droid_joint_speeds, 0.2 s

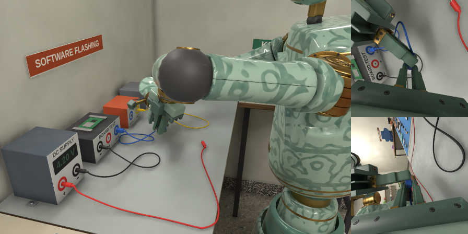R joints 75 10 -72 57 -71 91 -37, 491 82 110, -50 82 -28, 30 -14 -94, 14. L joints 113 37 -109 117 -124 74 -56, 499 108 114, 31 -16 -94, -82 45 -35, 12. Torso joints 270. Base. Camera 244 851 511, 24 -88 -42, -97 -26 0

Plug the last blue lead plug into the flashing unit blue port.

[0.00, 0.00, 0.00, 0.00, 0.00, 0.00, 0.00, 1.00, -0.01, 0.00, 0.00, -0.02, 0.01, 0.00, -0.01, 0.77, 0.000, 0.000, 0.000, 0.00]
